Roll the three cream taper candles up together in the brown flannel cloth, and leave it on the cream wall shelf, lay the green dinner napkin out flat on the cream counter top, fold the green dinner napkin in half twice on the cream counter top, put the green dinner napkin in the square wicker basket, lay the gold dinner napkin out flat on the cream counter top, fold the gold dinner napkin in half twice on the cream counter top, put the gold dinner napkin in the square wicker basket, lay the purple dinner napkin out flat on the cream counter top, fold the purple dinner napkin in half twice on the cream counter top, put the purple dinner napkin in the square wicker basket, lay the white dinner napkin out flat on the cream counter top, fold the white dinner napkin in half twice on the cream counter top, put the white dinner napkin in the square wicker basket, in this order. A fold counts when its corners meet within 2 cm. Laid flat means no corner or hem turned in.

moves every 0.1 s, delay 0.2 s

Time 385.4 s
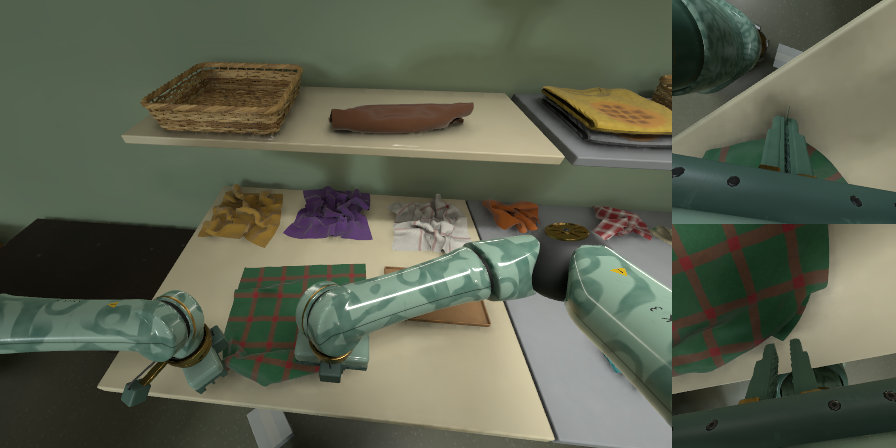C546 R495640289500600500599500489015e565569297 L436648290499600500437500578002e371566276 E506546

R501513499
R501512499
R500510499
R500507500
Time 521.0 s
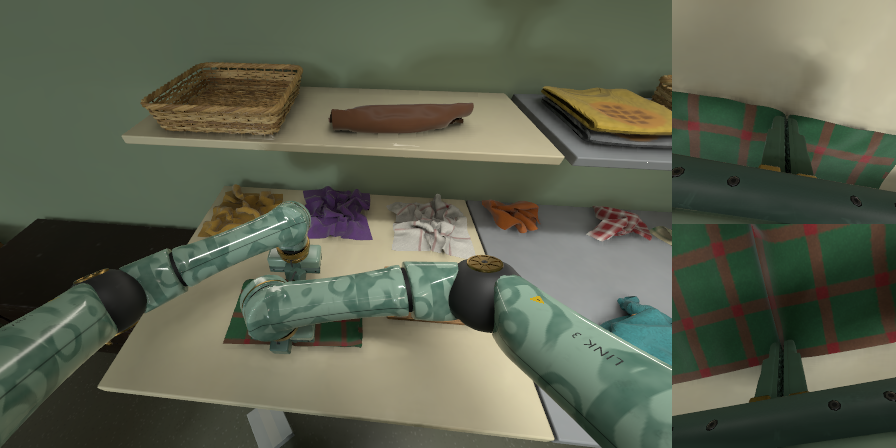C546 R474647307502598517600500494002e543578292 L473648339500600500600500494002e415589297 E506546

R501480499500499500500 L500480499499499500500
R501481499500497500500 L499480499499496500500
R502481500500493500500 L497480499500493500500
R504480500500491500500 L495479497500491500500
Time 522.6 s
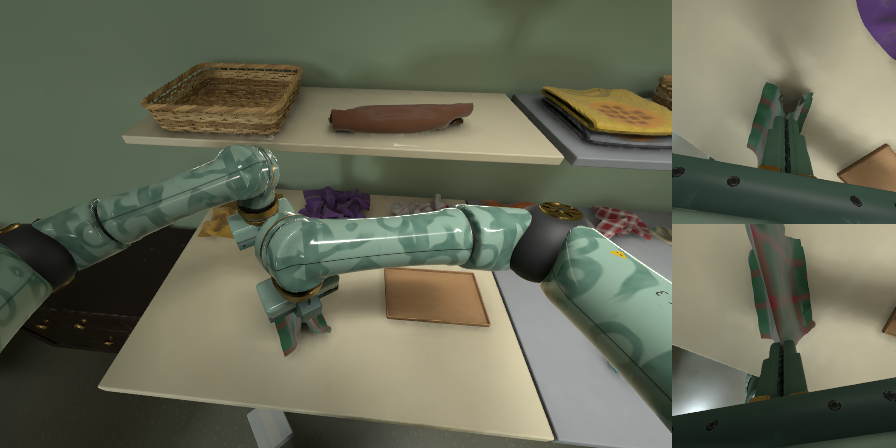C546 R481615307492598516587499549002e557562299 L462616335500600500587499549002e400570302 E506546

R505494513503485498500e507504499 L493493504503485498500
R505494517503484498500 L494493504503484498500
R505494520503484498500 L494494504503484498500
R505494522503484498500 L494494504503484498500
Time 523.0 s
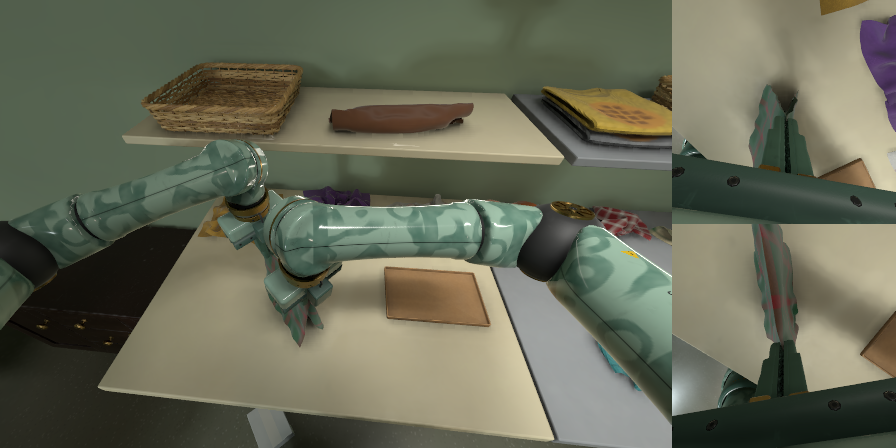C546 R483612312491598517574495568002e559562299 L460613336503600505574495567002e396568300 E506546

R505495523504484498500 L494495505503484498500
R505495524504484499500 L494495505503484498500
R505495525504484498500 L495495505503484498500
R505495525503485498500 L495495505503484498500
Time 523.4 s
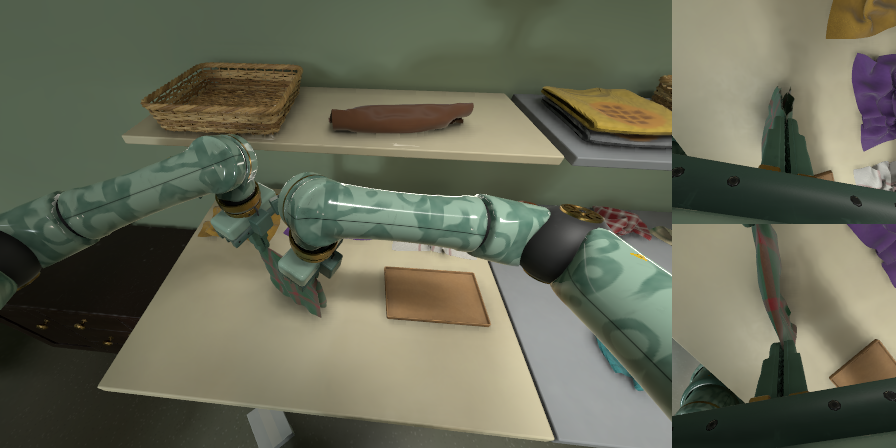C546 R485610322489598519555490583002e562563299 L457611339504599511555489583002e393566299 E506546

R504496523503485498500 L495496505502485498500
R504497521503486499500 L496497504502486498500
R504497520503487499500 L497497503503487498500
R503497517503487499500 L497497503503488499500
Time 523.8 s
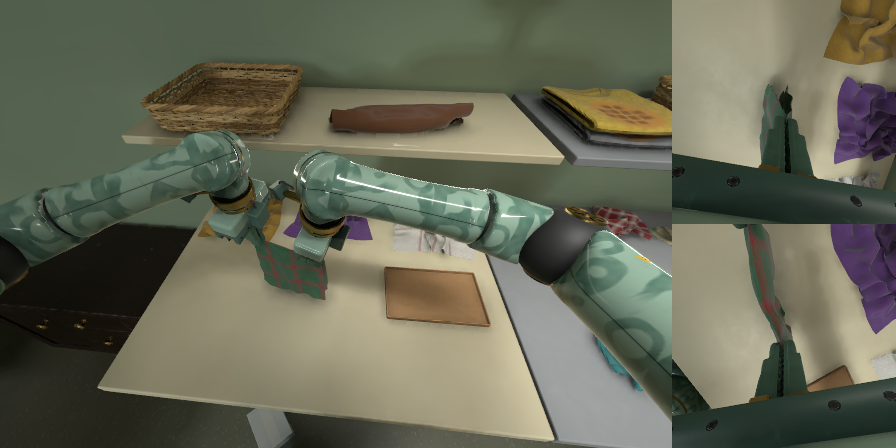C546 R488608332487597521534485593002e562563299 L455609341504599515534485593002e391564298 E506546

R502498514503488498500 L497497503502488499500
R501498510503490499500 L498498502502490499500
R501498506502492499500 L499499501502492499500
R501499502501495499500 L499499500501495499500
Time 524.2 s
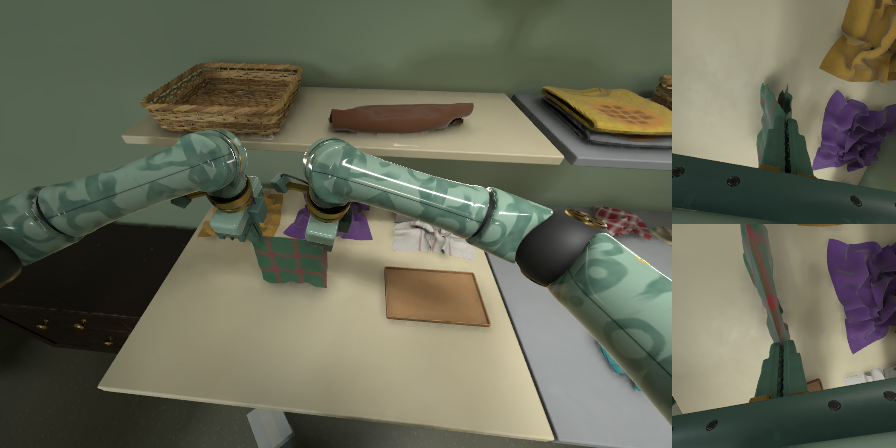C546 R489607339486597522516481597003e562564299 L454608342502598519516480597002e390563298 E506546

hold
hold
hold
hold
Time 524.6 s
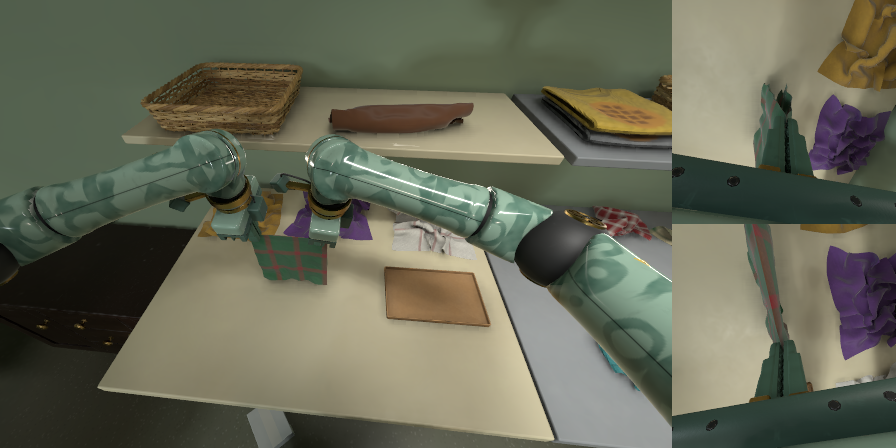C546 R489607340485596522510479597003e562564299 L454608343502598521510479597002e389563298 E506546

hold
hold
hold
hold
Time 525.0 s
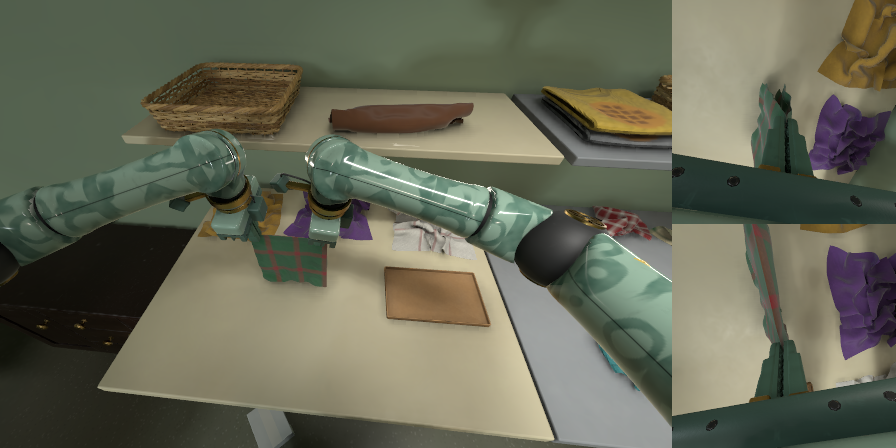C546 R489607340485596522510479597003e562564299 L454608343502598521510479597002e389563298 E506546

hold
hold
hold
R501500501501500500500 L500500501
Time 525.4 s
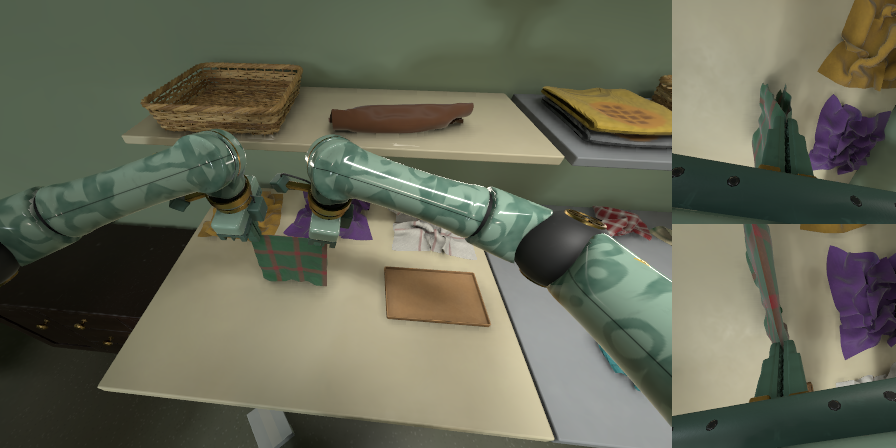C546 R489607340485596522510479597003e562564299 L454608343502598521510479597002e389563298 E506546

R501500506503500500500 L501500506503500500500
R501500511506500499500 L501500511506500500500
R502501517508500499500 L501501517508500499500
R502502520509500499500 L501502521509500499500
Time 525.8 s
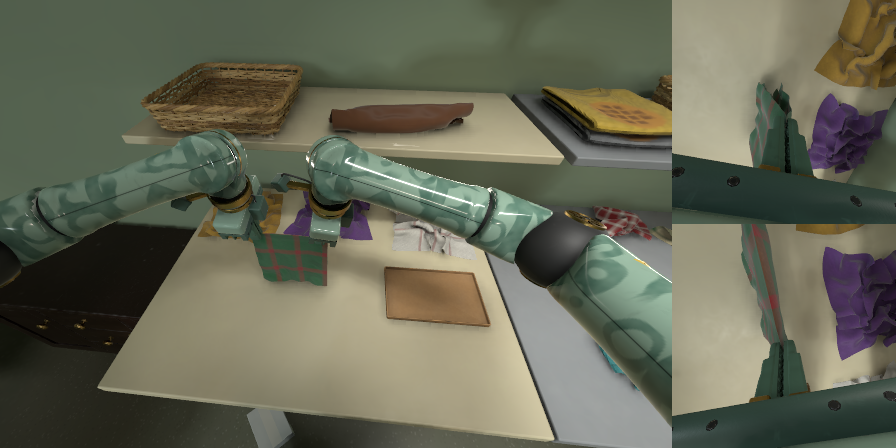C546 R489607342485596525510476597003e562565299 L454608345502597524511476597002e390563298 E506546

R502503519508500500500 L501503519508500499500e504511499
R501504514507500500500 L501503514507500500500
R501505507 L501505507505499500500
R500506501 L500506502
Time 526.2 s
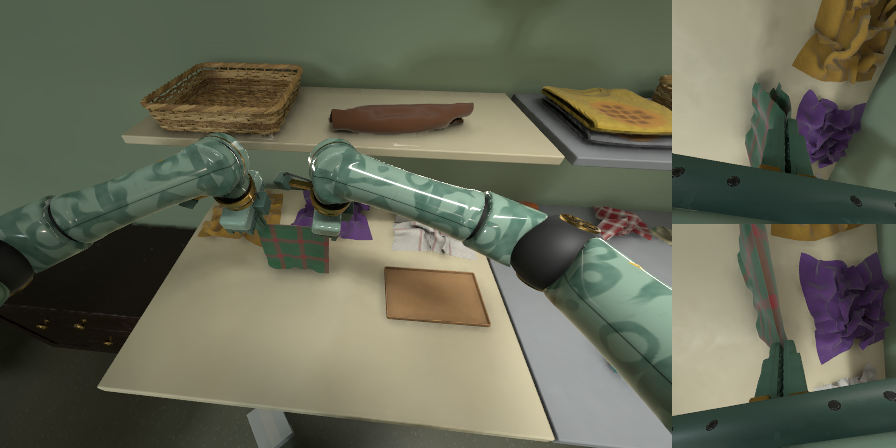C546 R490608350486592536510465593003e561566298 L455609352504594534510466593002e391567297 E506546

R500508498501500500500 L500508499
R500509498 L500510498
R500509497 L500509497
R500508496 L500507496
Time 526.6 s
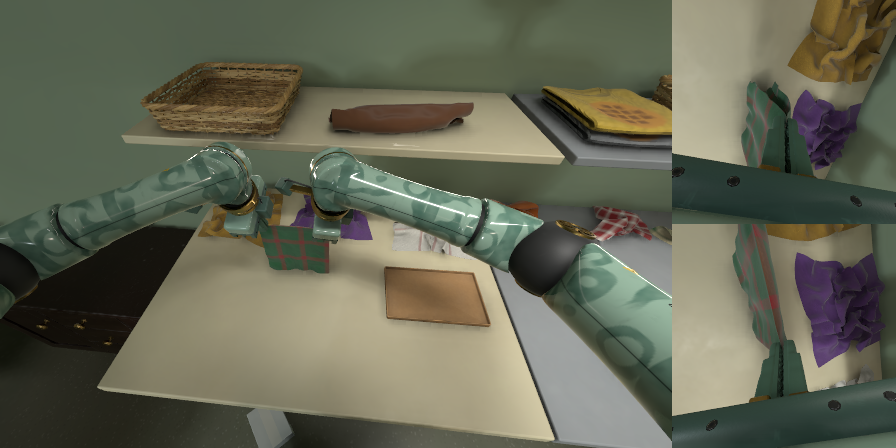C546 R490612351486591538510463592003e561568298 L455613354504593537510463592002e391569297 E506546

R500506494 L499506494
R499505492 L499505492
R499504488 L499504488
R499503485e503507497 L499503485
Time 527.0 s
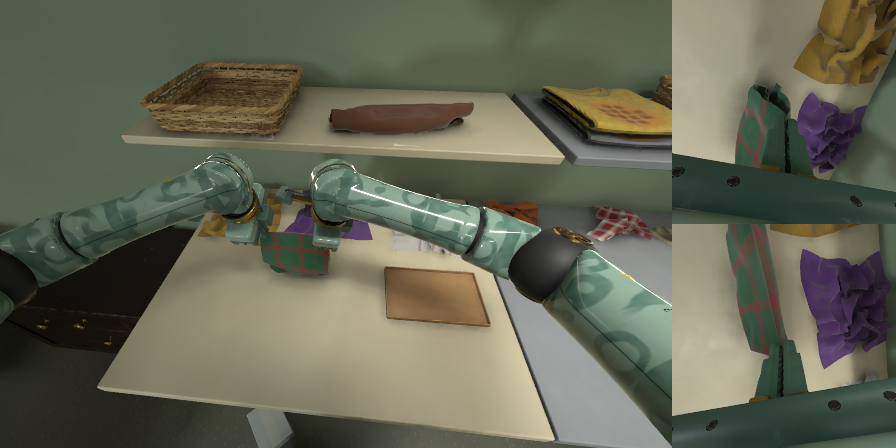C546 R490615349486591539510463592003e562570297 L455616352504593537509463592002e391571296 E506546

R499502483 L498503483
R499502483 L498503482
R499504483 L498504483
R499505483 L498505484
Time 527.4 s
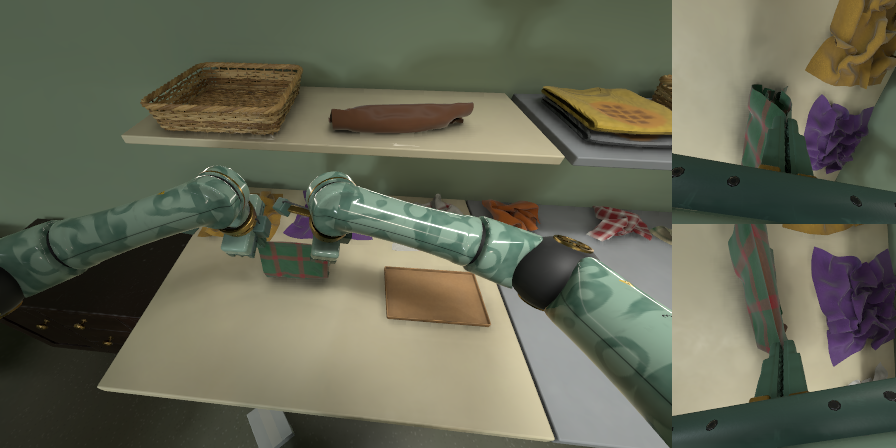C546 R489616343486591539510462592003e563572296 L454618345504593537510462592002e388571293 E506546

R499506484 L499506485
R499508486 L499508486
R499511487 L499511487
R499513487501500500500 L498513487501500500500
